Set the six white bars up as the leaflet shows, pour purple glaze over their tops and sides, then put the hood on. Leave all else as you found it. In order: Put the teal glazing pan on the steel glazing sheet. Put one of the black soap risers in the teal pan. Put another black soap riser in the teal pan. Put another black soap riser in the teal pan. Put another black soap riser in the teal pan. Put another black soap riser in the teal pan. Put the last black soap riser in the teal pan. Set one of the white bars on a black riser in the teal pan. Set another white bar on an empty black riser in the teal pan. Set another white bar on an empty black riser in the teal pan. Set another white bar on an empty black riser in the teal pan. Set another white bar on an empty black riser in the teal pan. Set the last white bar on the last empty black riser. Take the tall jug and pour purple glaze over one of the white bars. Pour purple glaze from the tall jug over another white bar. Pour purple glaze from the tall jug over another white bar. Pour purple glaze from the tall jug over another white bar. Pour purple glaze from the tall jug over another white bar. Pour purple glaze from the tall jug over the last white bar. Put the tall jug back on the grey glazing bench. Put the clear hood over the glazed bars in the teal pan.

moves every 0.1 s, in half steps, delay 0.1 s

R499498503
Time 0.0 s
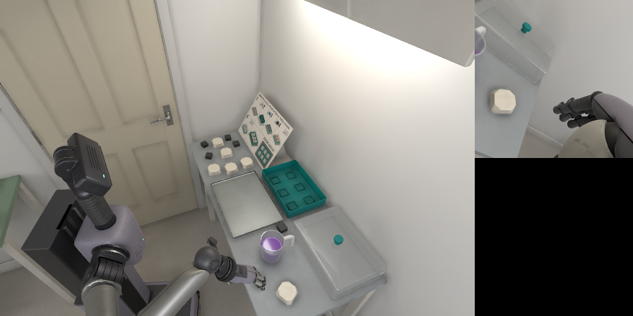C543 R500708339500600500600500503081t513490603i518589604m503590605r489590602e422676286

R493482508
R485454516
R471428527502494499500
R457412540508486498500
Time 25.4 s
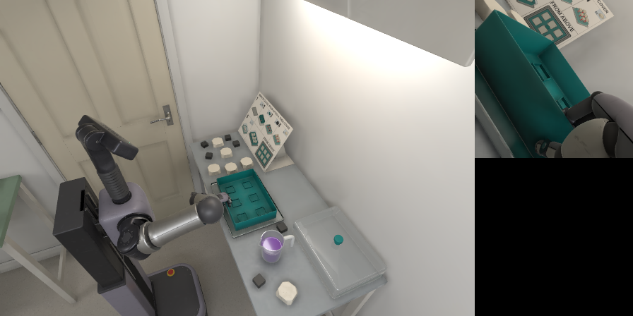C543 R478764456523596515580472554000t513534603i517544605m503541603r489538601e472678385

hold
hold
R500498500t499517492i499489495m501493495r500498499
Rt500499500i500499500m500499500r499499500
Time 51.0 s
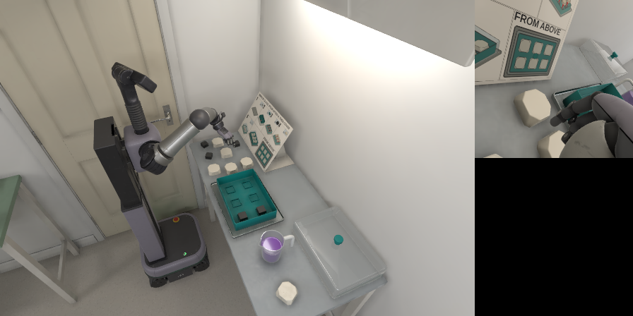C543 R480745550508600505576498435034t512507604i512572605m505536562r492534555e453665497

R393508504494452505500
R393514504494452507500
R398522504493454508500
R413532504494456505500
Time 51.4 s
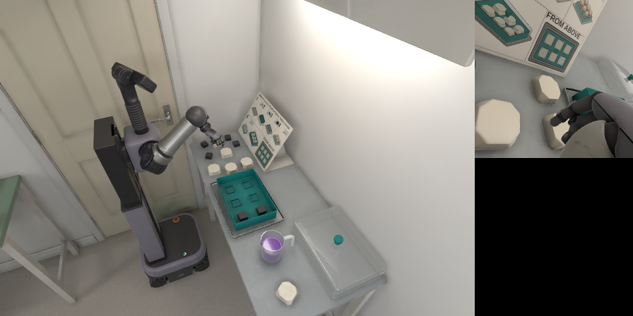C543 R462746550504600503591498458034t512507604i512572605m505536562r492534555e450661497

R433540503494462505500
R459532502497474504500
R479518501
hold
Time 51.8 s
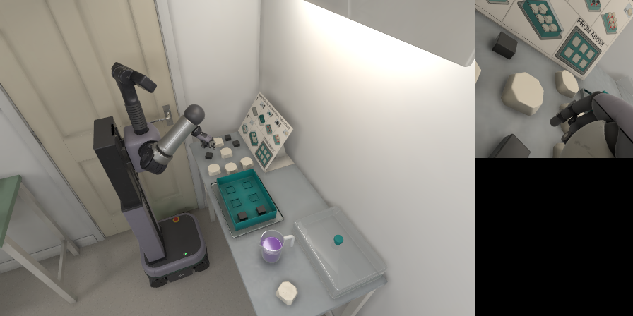C543 R450752550501600500598499479034t512507604i512572605m505536562r492534555e449661500

hold
hold
R500500500
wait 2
R502502499
hold
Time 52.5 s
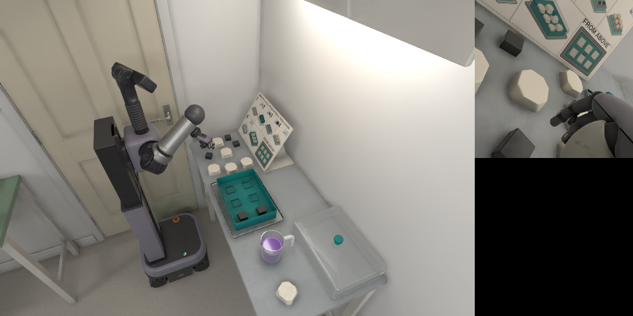C543 R449753550500600500598500481034t512507604i512572605m505536562r492534555e449662501

hold
hold
R498518501
R499536503
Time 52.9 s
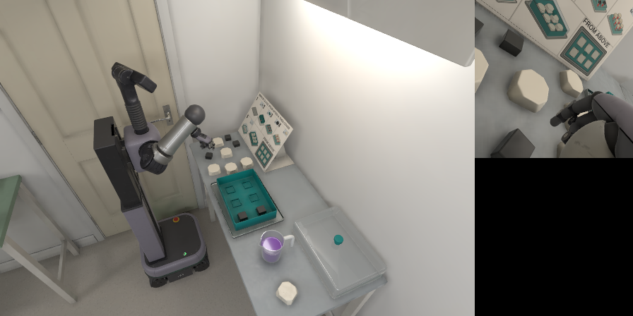C543 R450753550500600501598500481034t512507604i512572605m505536562r492534555e449662501

R499552503498502501500
R499558503
R498556501
R498548501
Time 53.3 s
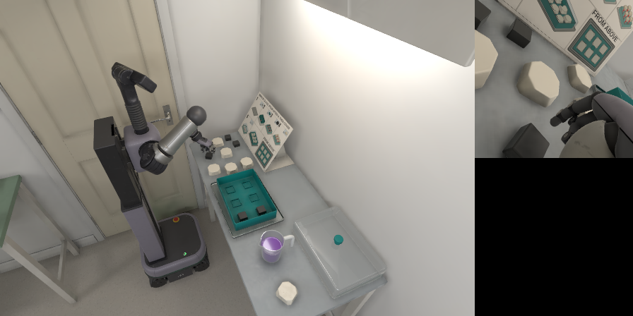C543 R450761551500600500598500480034t512507604i512572605m505536562r492534555e450666505

R498530501
R498516501
hold
hold
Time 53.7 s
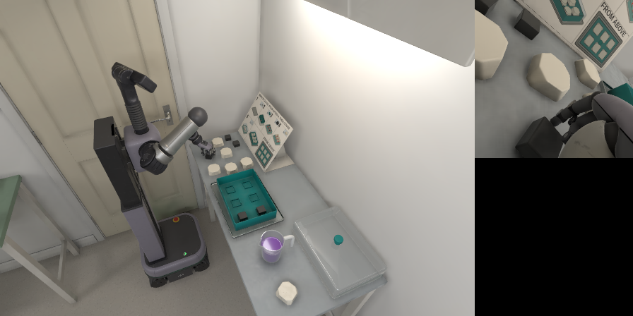C543 R450766551500600500598500480034t512507604i512572605m505536562r492534555e450669508

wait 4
R498498501
hold
hold
Rt500505500i500495500
hold
Rt500505500
Rt500504500i500495500
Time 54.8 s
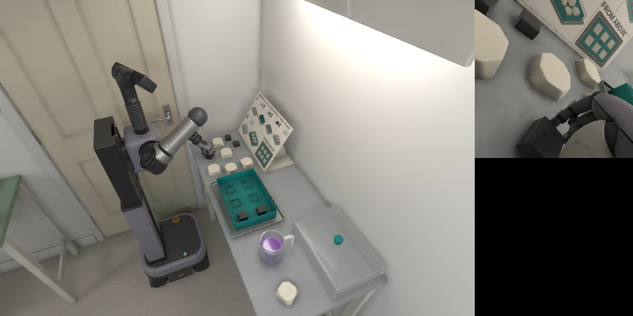C543 R449766551500600500598500480029t512510604i512568605m505536562r492534555e450670508

Rt500504500i500495500
Rt500504500i500495500
Rt500504500i500495500
Rt500500499i500498500
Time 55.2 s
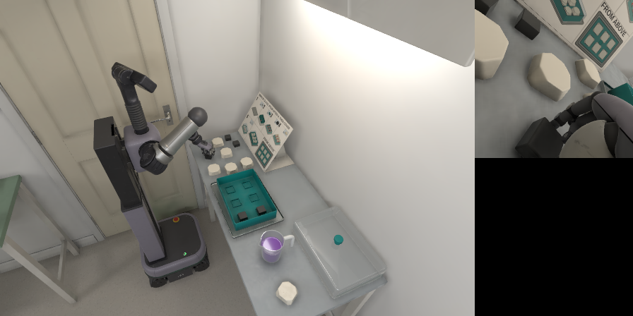C543 R449766551500600500598500480023t513515605i512563606m505536562r492534555e450670508

Rt500505499i501493499m500500499
Rt501511498i502488497m500500497r500500498
Rt501515498i502486497
Rm500500497r500500498
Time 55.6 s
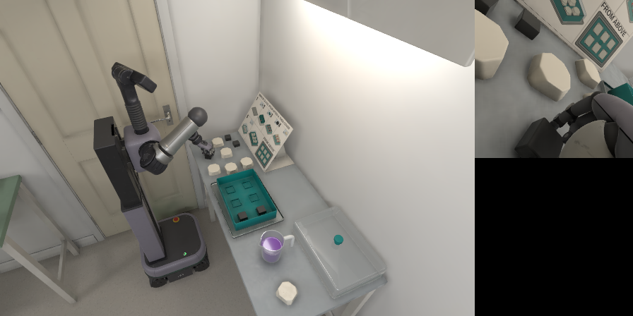C543 R449766551500600500598500480021t513515604i513561605m505536560r492534554e450670508

R499482498500498500500t501516497i501487497m500500497r500500498
R499456498499494498500t501515497i501486497r500500498
R504424489499488498500m500500497r500500498
R510400475500484500500r500500498
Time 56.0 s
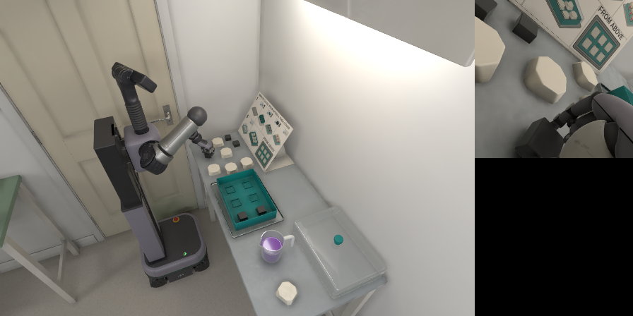C543 R450764551500600500598500481020t513516604i513561605m505536557r492534552e450668507

R524400449500482500500
R542420420500480500500m500500498r500500498
R553448397500480500500
R560474385498480501500m500501498r500501498
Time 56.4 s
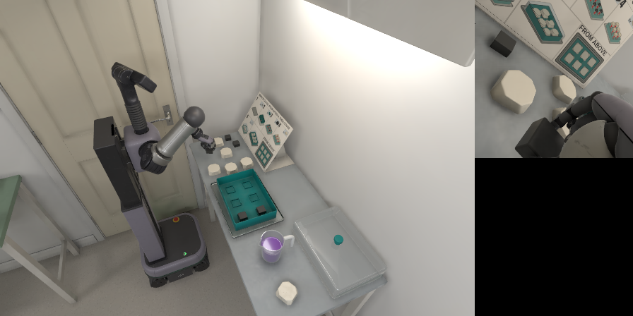C543 R453749544500600500600500491020t513516604i512561605m505536555r492534550e450658491

R567490380498480501500
R572496382498478501500
R577498388500478500500
R584500393500478500500r499501499
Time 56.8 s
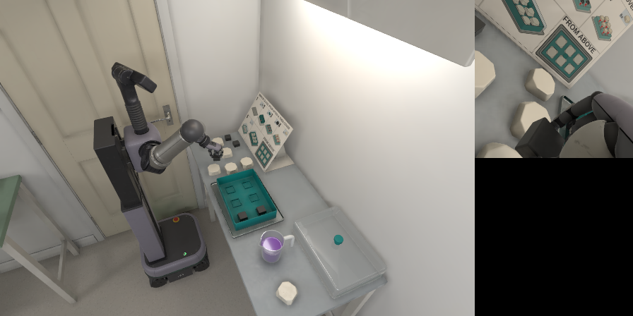C543 R466746522500600499600500505021t513516604i512561605m505537553r492535548e451656465

R592500401500480500500
R603500409499480498500
R609500417499480498500
R615502421499480498500
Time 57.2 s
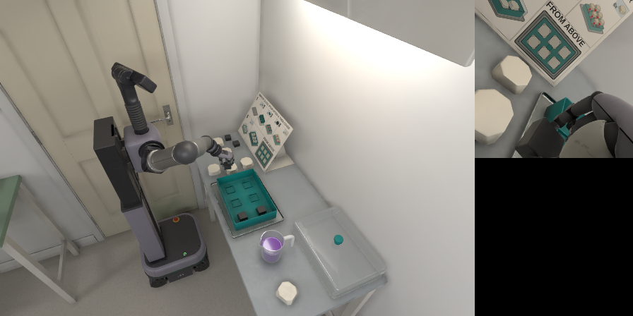C543 R482746506500600500599500516021t513516604i512561605m505537553r491536547e447662440

R610518428499480498500
R602544436499480498500
R581564451497480499500e521550483
R551576467497484499500e526546494
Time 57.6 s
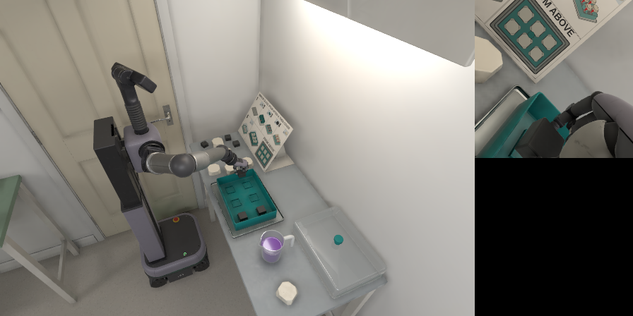C543 R500750494500600500596500528021t513516604i512561605m505537553r491536547e445669430

R525564484499488498500
R508540494
hold
hold
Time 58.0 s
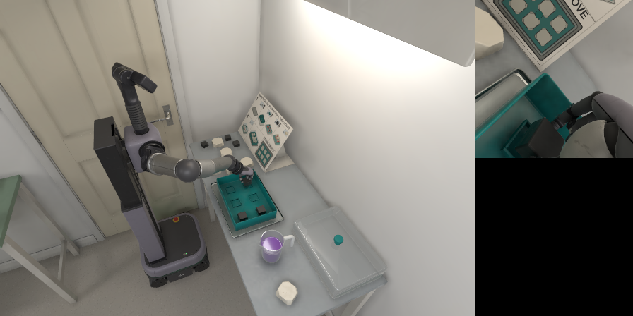C543 R505760491500600499594500534021t513516604i512561605m505537553r491536547e448676429

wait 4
R499498503
hold
hold
R499500503
R500502504500502500500
R502506504
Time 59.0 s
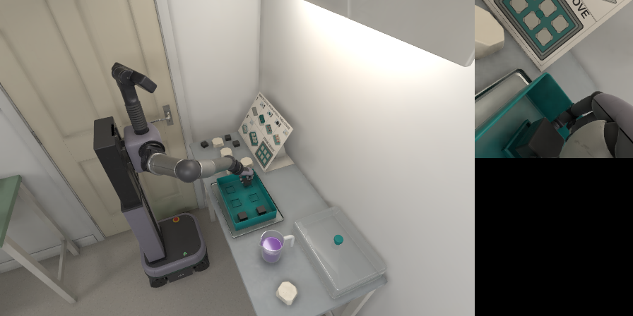C543 R505760491500600500594500534021t513516604i512561605m505537553r491536547e449676429

R502508504
R499512503
R498514501
R498514501
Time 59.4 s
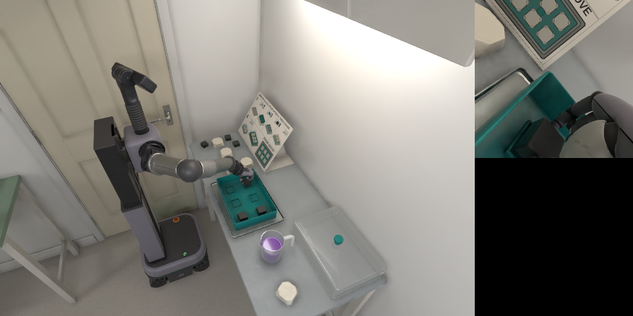C543 R506761492500600500594500533021t513516604i512561605m505537553r491536547e450677430

R498514501
R498514501
R498510501
hold
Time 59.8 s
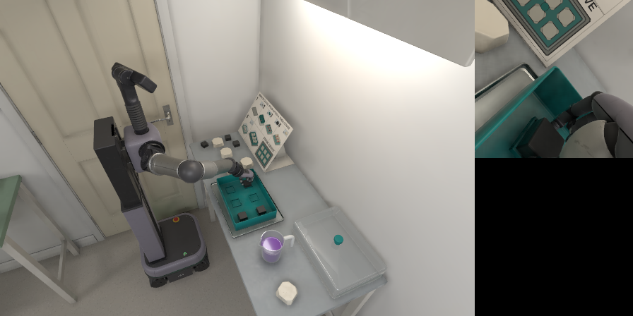C543 R505764492500600500594500533021t513516604i512561605m505537553r491536547e451678430

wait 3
Rt500510498i501490498
R499498503t500503500i500497500
Rt500499500i500501500
R499492503t500498500i500502500
R498472501t500497500i500503500
R498446505t500496500i500505500
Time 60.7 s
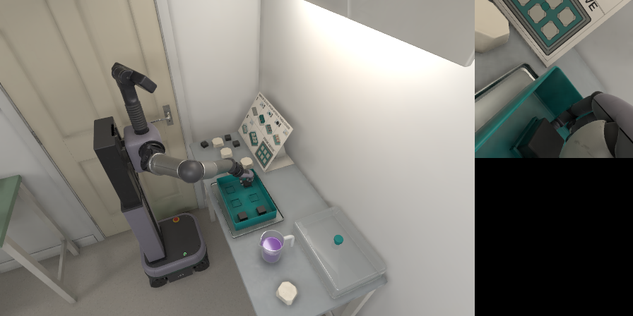C543 R505764492500600500594500533024t512514604i512563605m505537553r491536547e451678431

R496420520t500493500i500508500m500499504r500499504e478456504
R493408541m500499506r501498505e484450518
R487428575m500499506r501498506
R484458605t500499500m500500505r500499504
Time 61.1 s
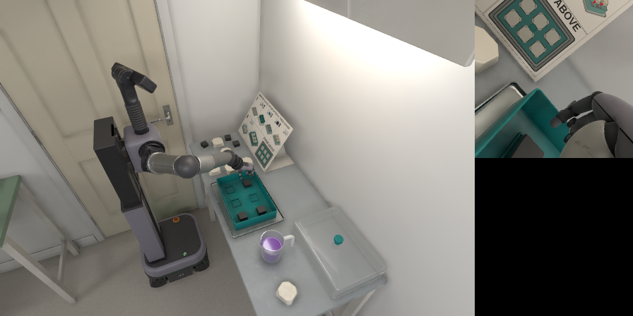C543 R505752495501600500594499533033t512508604i512571605m505536558r491535551e448672431

R478484626m500500504r500500503
R476496635501498502500r500500502
R475498638
R475500638
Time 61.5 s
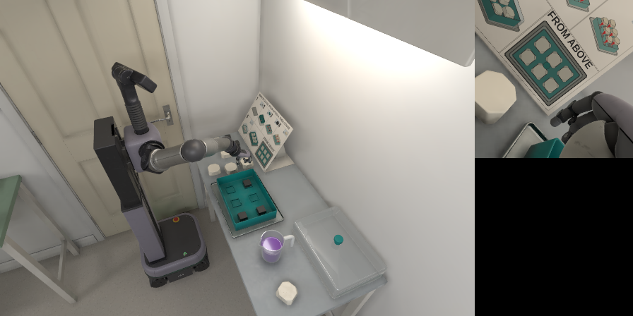C543 R502748512500600499594500533034t512507604i512572605m505536562r492534554e453666446

R475500638500498500500r500500501
R475500638e522506616
R475500638
R474500636502498499500
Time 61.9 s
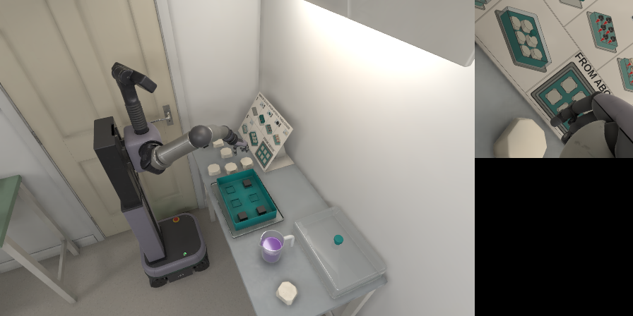C543 R499749535500600499594501534034t512507604i512572605m505536562r492534555e458664466

R474498636
R474498636
R474500636500498500500
R476504631
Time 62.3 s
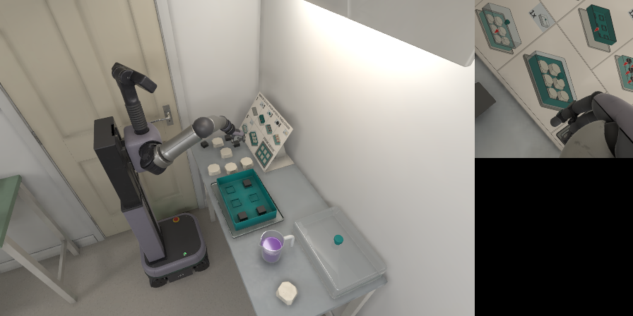C543 R495749557500600499594500535034t512507604i512572605m505536562r492534556e459667484

R479518605502498499500
R485530576502498499500
R491526542
hold
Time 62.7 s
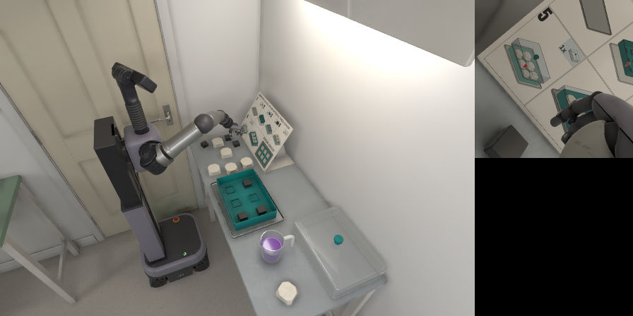C543 R491752576500600499593501536034t512507604i512572605m505536562r492534556e457674500

R496504506
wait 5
R499498498
hold
hold
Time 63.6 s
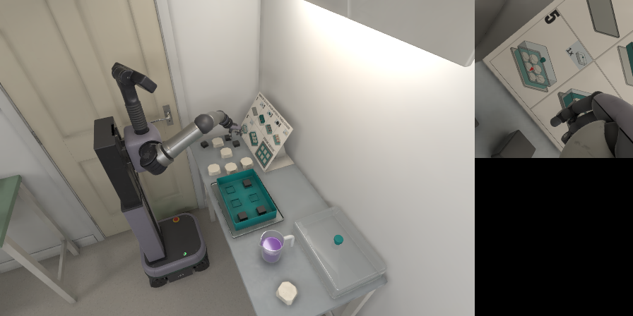C543 R491753578500600500593500536034t512507604i512572605m505536562r492534556e457675502

hold
R497516499
R497534499
R497552499500502500500
R496558500
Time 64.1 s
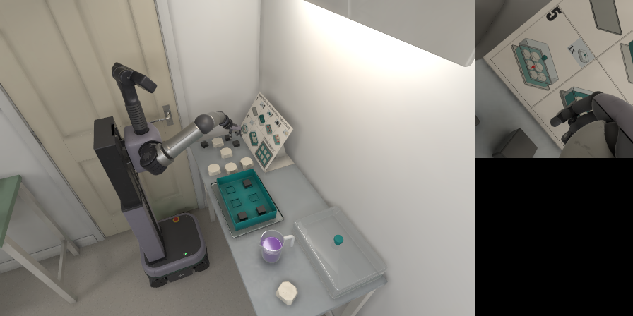C543 R491755578500600500593500536034t512507604i512572605m505536562r492534556e457676503

R496554500
R496546500
R497530499
R497516499
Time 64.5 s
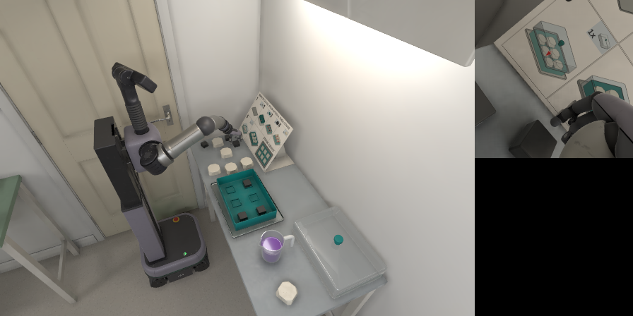C543 R491763578500600500594500535034t512507604i512572605m505536562r492534556e458681505

hold
hold
hold
Rt500504500i500496500
Rt500505500
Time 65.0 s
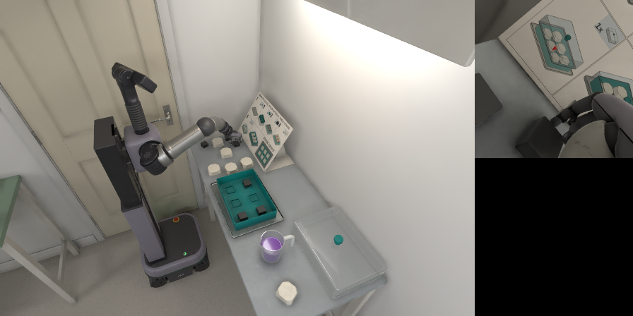C543 R491767577500600500594500535034t512507604i512572605m505536562r492534556e458682506

Ri500495500
Rt500504500i500495500
Rt500504500i500495500
Rt500504500i500495500
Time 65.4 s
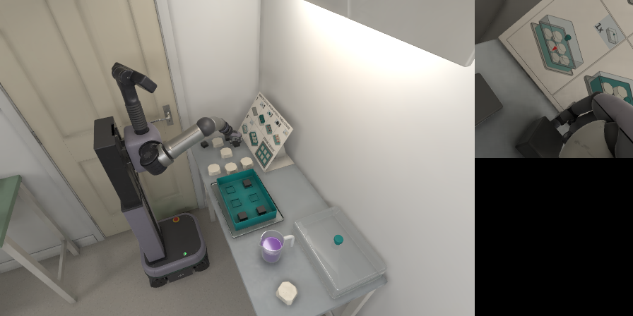C543 R491767577500600500594500535026t512512604i512566605m505536562r492534556e458682506

Rt500504500i500494500
Rt500504500i500494500
Rt500503499i501496499
Rt501508498i502492498m500500498r500500498
Rt501514497i502487497m500500497
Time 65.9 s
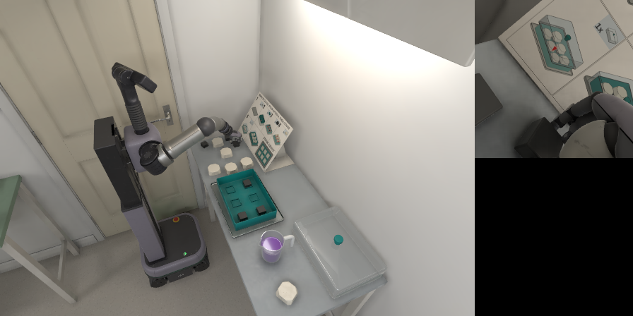C543 R491766577500600500594500535022t512514604i512562605m505536562r492534556e458682506

Rt501515497i502487497r500500497
R499494498i501486497m500500497
R500470496m500500497r500500498
R500442487r500500498
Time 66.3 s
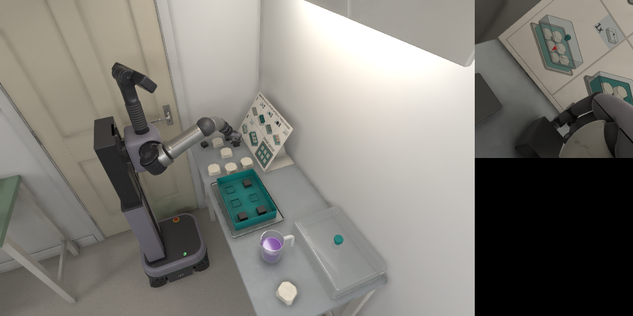C543 R491766577500600500594500535020t513516604i513561605m505536559r492534553e458682506

R505418464m500500497r500500498
R510408438
R517416410m500500497r500500498
R520434389500502500500
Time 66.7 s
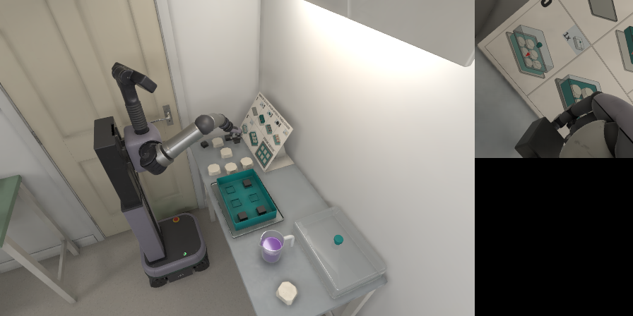C543 R492754571500600500594500535020t513516604i512561605m505536555r492534551e458674499

R522456374
R524472369m500501499r500501498
R522486365
R524492365
